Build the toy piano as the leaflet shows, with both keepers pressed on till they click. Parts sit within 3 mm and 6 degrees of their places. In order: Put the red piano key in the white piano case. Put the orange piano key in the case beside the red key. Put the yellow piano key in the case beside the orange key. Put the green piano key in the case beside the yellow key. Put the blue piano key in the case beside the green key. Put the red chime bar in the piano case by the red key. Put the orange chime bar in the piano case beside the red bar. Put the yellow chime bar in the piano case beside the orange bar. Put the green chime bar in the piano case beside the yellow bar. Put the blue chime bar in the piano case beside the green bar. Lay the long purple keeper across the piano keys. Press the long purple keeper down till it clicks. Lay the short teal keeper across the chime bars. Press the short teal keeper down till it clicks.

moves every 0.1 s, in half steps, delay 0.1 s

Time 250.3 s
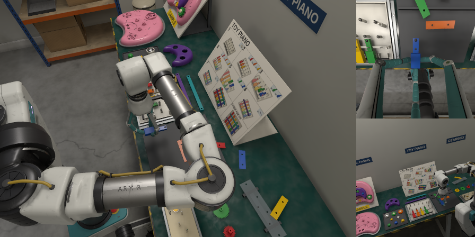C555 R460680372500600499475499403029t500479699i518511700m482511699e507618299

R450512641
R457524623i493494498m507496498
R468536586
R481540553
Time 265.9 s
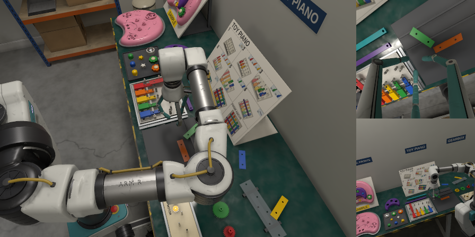C555 R489685376498600501425500434043t500473699i524514699m476514699e508620285

R534528357496572506500
R523540396495552504500
R514546436497532504500
R505534469498516501500
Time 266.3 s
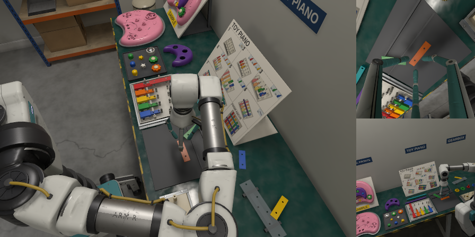C555 R494689355495600501407496465043t500473699i524514699m476514699e505623266

hold
R498506496
hold
hold
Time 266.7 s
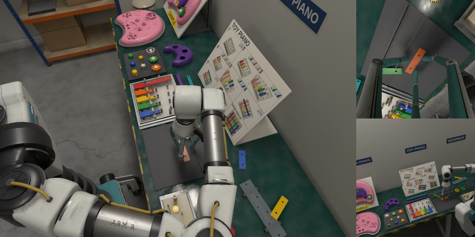C555 R495693352495600501405495469043t500473699i524514699m476514699e504624264

hold
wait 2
R489496501502500490500
R479492501505502482500
R471490500507502472500
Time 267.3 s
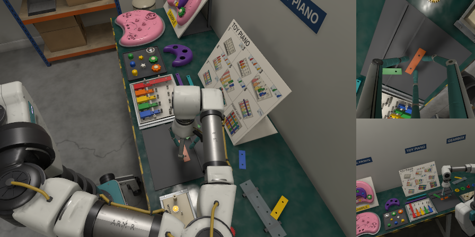C555 R494693352498600501405499469043t500473699i524514699m476514699e504624264

R470488501509502472500
R476492500508502479500
hold
R492496502502500495500
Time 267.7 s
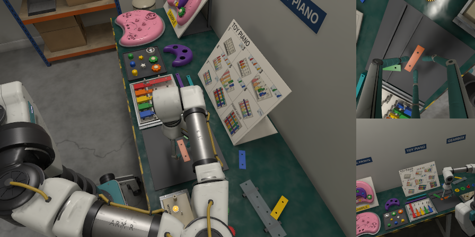C555 R491691353511599505405512470043t500473699i524514699m476514699e504622263

hold
hold
hold
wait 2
R501502502496500506500
